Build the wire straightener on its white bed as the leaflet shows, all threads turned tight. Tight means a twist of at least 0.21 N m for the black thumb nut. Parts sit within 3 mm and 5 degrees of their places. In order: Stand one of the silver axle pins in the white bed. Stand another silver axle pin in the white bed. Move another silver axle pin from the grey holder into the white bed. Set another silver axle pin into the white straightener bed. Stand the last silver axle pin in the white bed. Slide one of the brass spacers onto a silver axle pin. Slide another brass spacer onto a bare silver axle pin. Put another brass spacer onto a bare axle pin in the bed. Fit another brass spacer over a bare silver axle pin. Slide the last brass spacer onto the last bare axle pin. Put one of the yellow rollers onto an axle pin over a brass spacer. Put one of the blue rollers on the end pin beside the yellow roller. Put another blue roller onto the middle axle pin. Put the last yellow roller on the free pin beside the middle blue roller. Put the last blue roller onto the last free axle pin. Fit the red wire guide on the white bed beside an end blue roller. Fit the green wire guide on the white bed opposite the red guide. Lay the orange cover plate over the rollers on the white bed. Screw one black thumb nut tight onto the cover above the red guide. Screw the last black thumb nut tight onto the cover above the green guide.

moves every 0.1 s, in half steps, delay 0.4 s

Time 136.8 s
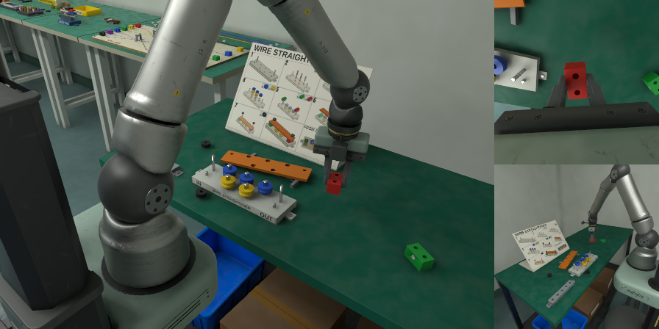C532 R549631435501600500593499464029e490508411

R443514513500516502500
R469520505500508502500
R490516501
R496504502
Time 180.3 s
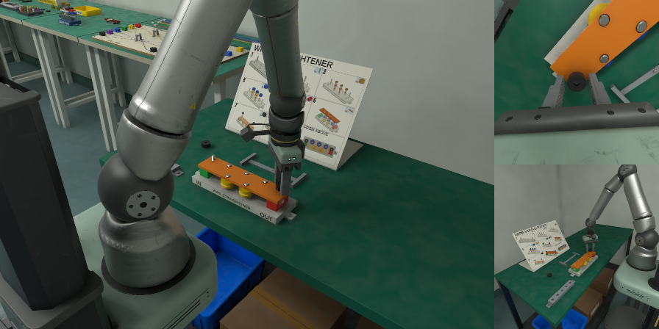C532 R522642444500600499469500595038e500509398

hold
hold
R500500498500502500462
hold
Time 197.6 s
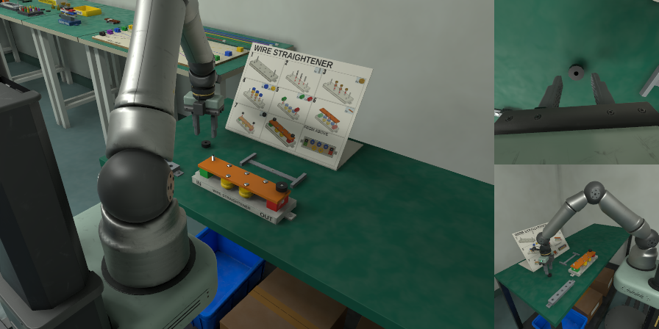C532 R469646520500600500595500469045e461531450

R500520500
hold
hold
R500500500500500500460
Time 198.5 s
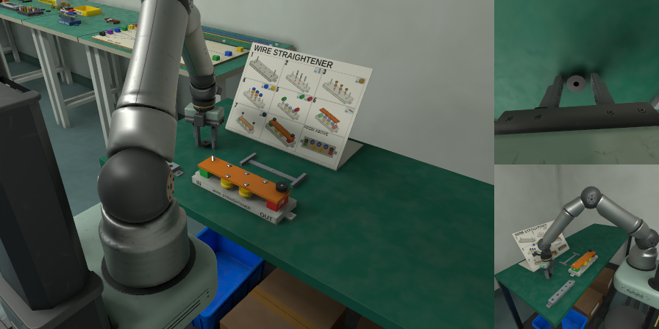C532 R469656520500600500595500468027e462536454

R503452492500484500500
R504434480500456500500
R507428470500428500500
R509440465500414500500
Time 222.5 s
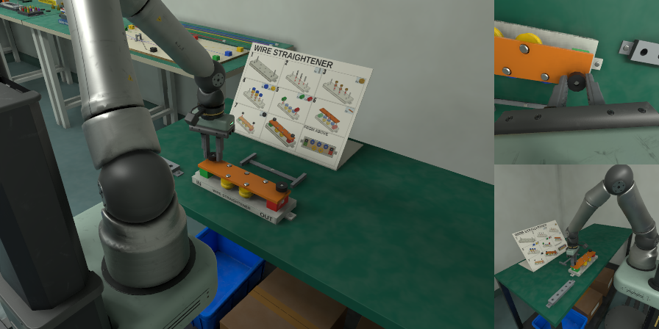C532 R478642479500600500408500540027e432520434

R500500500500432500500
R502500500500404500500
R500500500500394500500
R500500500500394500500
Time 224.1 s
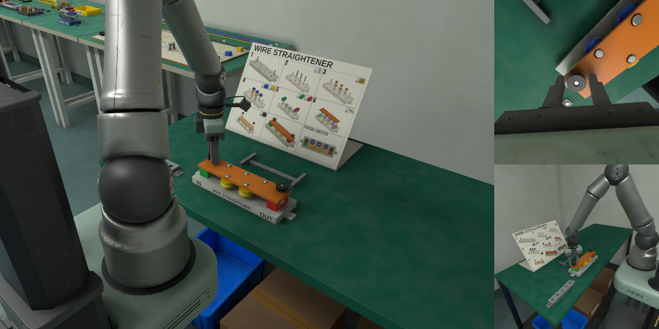C532 R478642479500600500541500409038e457511429

R500500500500394500500
R500500500500394502500
R500500500500394502500
R500500498500394500500
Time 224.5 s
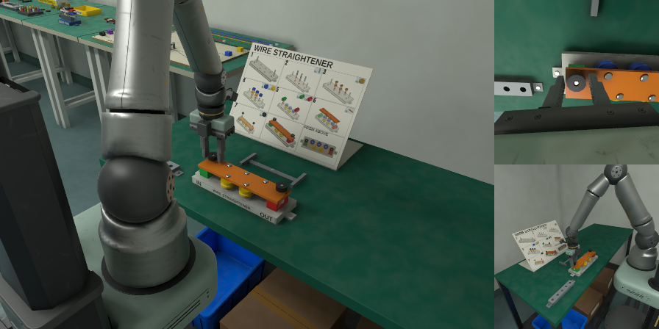C532 R478642479500600500591500458038e463511427

R498500500502394500500
R500500500502394500500
R500500500500394500500e525502494
R500500500500394500500
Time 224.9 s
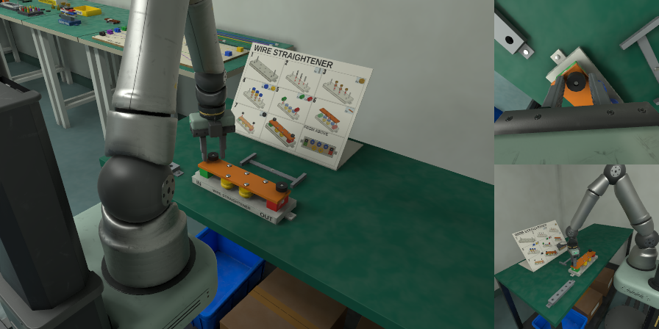C532 R478642479500600500588501548038e472511425

R500500500500394500500
R500500500500394500500
R500500500500394500500
R500500500500418500500
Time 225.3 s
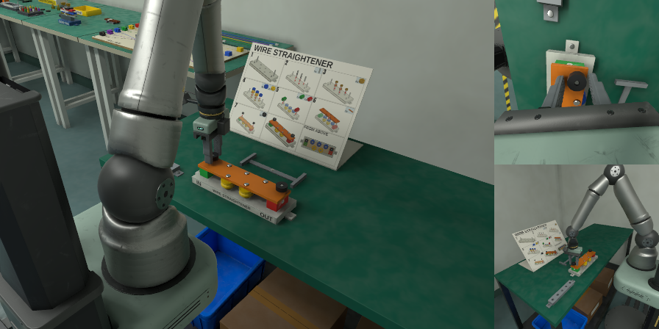C532 R478642479500600500535500594038e477511424

R500500500500462500500
hold
hold
R500500500500502500462
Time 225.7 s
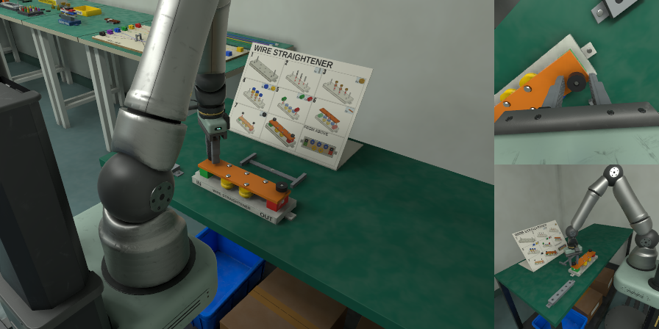C532 R478642479500600500455500589038e484512423

hold
hold
hold
R500500500500508500500
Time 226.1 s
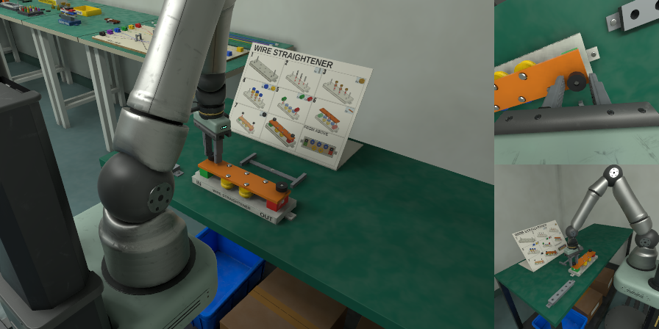C532 R478642479500600500441500580038e486513423

R500500500500546500500
R500500500500584500500
R500500500500602500500
R500500500500606500500
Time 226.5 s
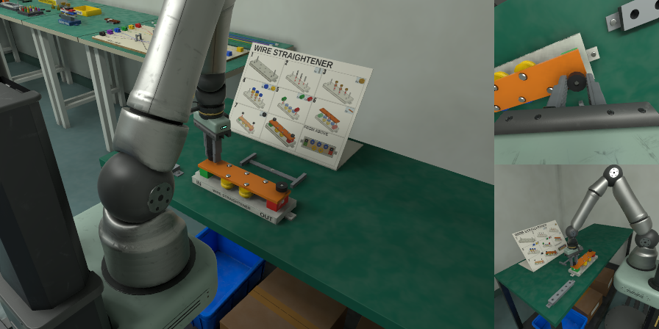C532 R478642479500600500443500582029e486513423

R500500500500606500500
R500500500500606500500
R500500500500606500500
R500500500500606500500
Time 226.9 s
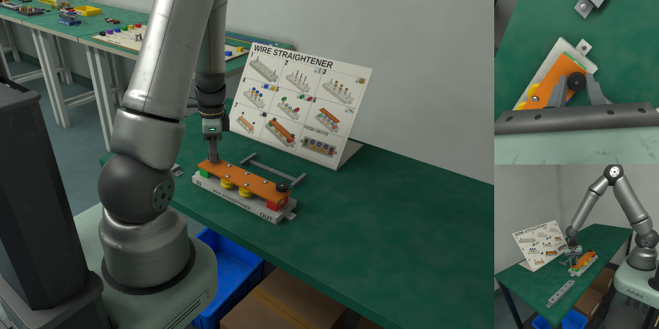C532 R478642479500600500501500600029e481512423

R500500500500606500500
R500500498498606500500
R500500498498604500500e461500509
R500500498498604500500
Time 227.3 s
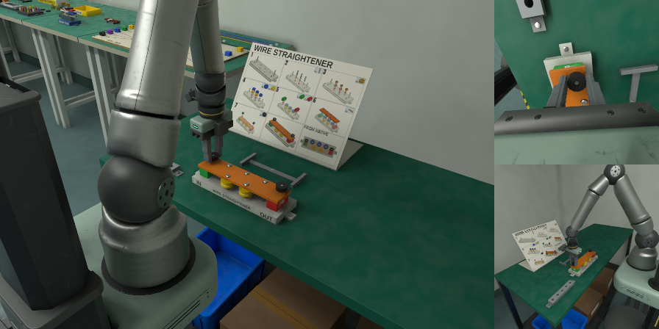C532 R478642479499600500574500567029e474511425

R500500498498606500500
R500500498500606500500
R500500498500606500500
R500500498498606500500
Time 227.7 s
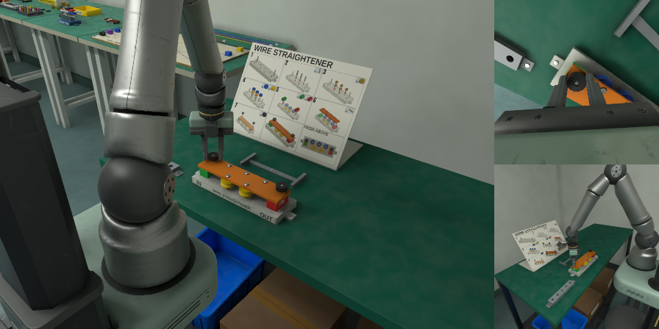C532 R478642479500600500598500482029e465510427

R500500500498606500500
R500500500500606500500
R500500500500604500500
R500500500500604500500
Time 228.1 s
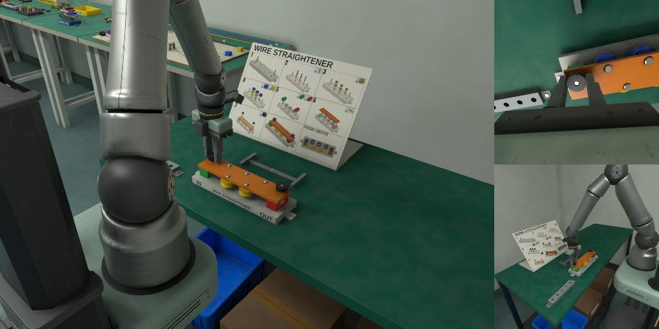C532 R478642479500600500554500416029e458511428

R500500500500606500500
R500500500500606500500
R500500500498606500500
R500500500498602500500e457516512
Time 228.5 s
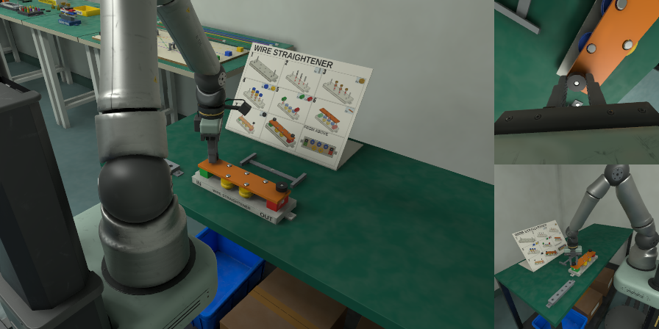C532 R478642479500600500486500401029e452512429

R500500500500588500500
R500500500500570500500
R500500498500554500500
R500500500500538500500
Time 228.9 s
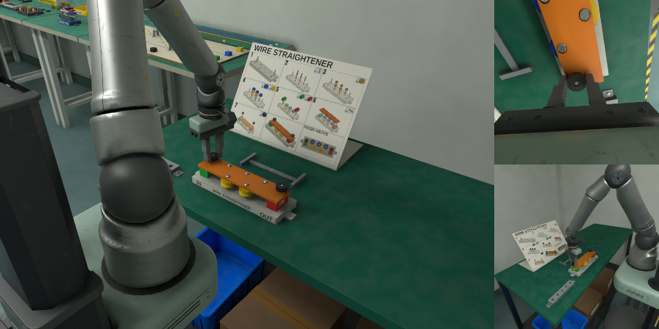C532 R478642479500600500413500450029e442515432

R500500500500522500500
hold
hold
R500502500500544500500
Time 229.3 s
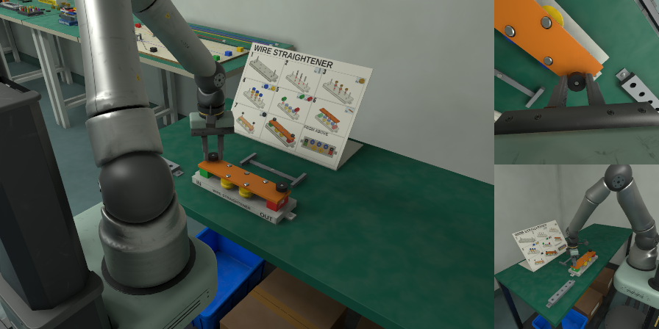C532 R478642479500600500401500488027e438516433

R500502500500578500500
R500500500498562500500
R500500500498534500500
R500502500500518500500
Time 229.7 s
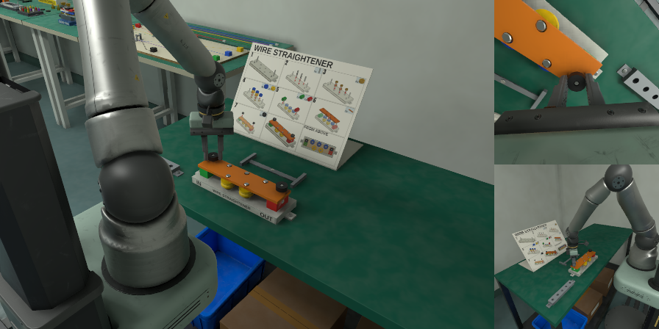C532 R478642479500600500400500506027e436518433

R500502498500512500500
hold
hold
R500500500500512500500
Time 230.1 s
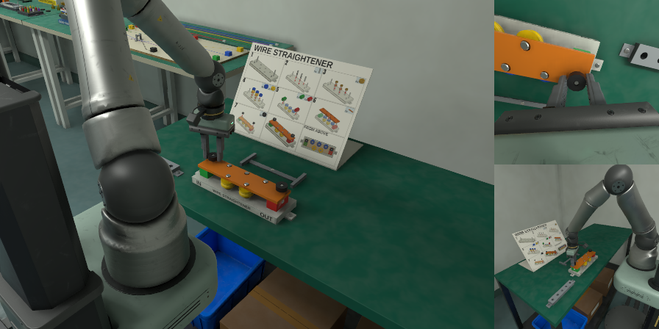C532 R478642479500600500407500536029e432519434

R500500500500520500500
R500500500500520500500
R500500500500516500500
R500502500500514500500
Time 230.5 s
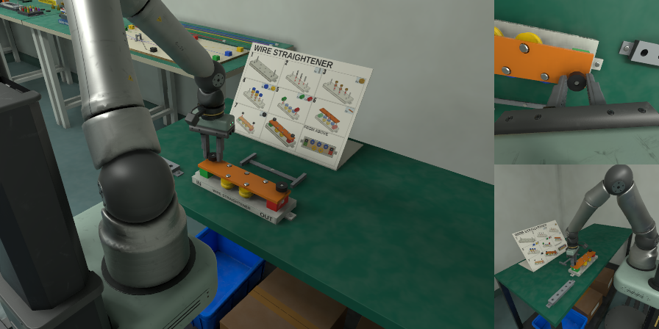C532 R478642479500600500408500540029e432520434

R500502500500512500500
hold
hold
R500500500500502500515
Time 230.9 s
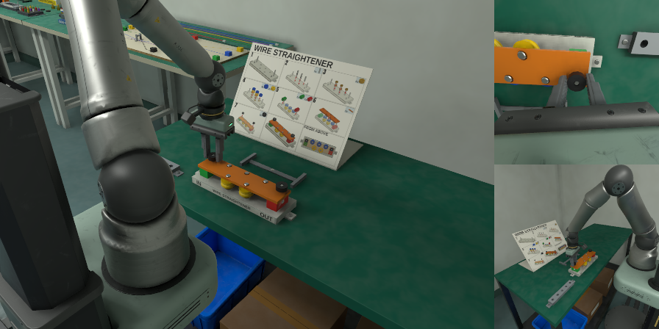C532 R478642479500600500414500551029e430520435

hold
hold
hold
hold
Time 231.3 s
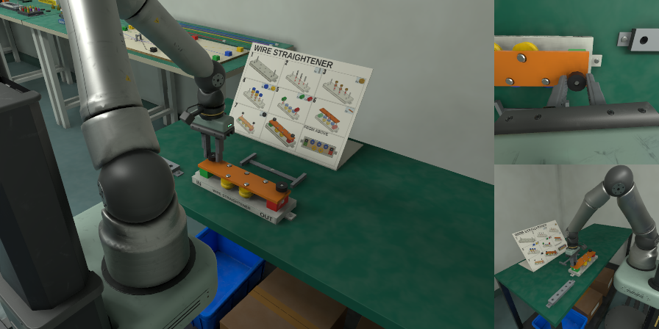C532 R478642479500600500416500554033e430521435

hold
R500480498500500500506
R500456498
R500432498e488474461
R502416498e470482457
R503406494e458490458
R503404488e457494460
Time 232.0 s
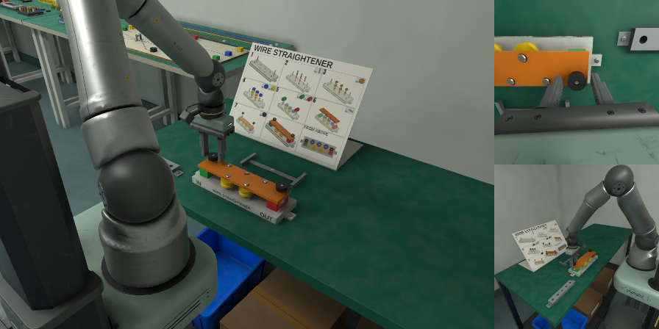C532 R478639479500600500417500555050e429518432

R508408481e455500466
R511418471e465500469
R516448457e485490466
R521478446
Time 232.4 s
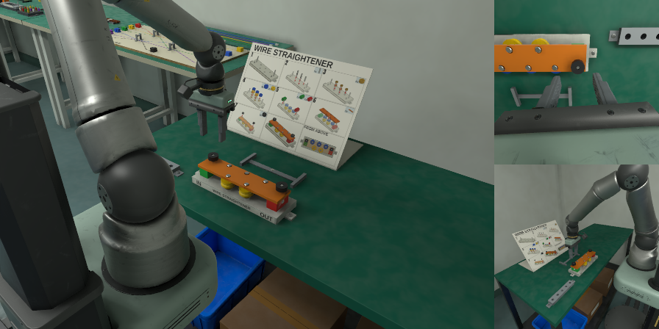C532 R479620478500600501417499555050e422515422

R518502451
R511514465
R506512482
hold
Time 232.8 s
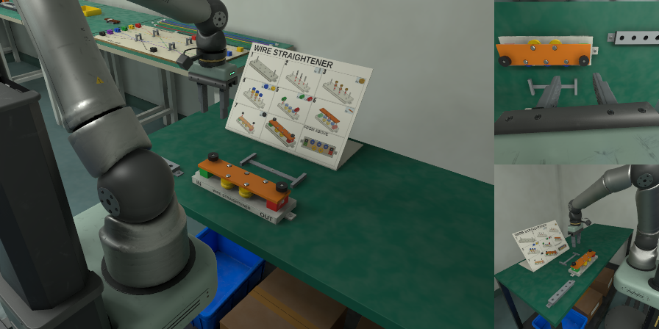C532 R481605471500600501417500555050e417514416

hold
hold
hold
hold
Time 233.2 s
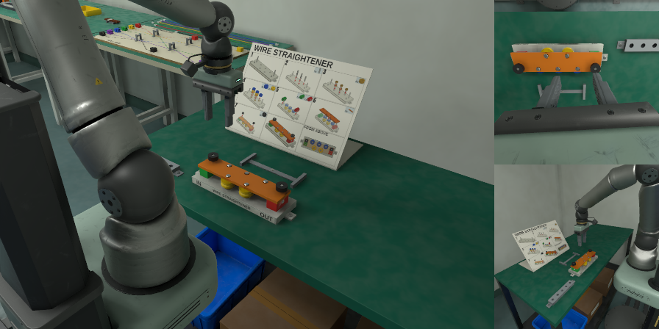C532 R484607463500600500417499555050e418512413

hold
hold
hold
hold
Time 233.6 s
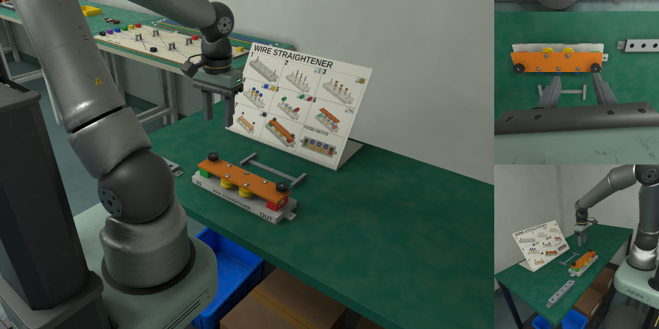C532 R484607463500600500417500555050e418512413

hold
hold
hold
hold
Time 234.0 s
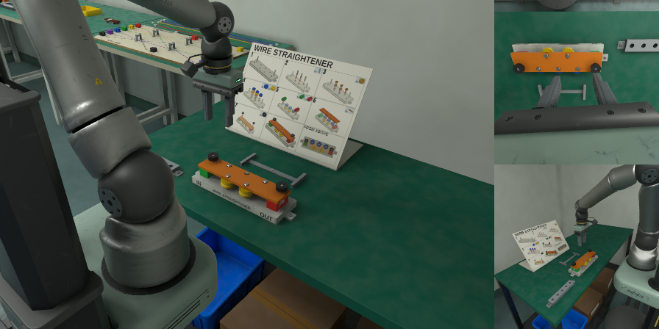C532 R484607463500600500417500555050e418512413

done
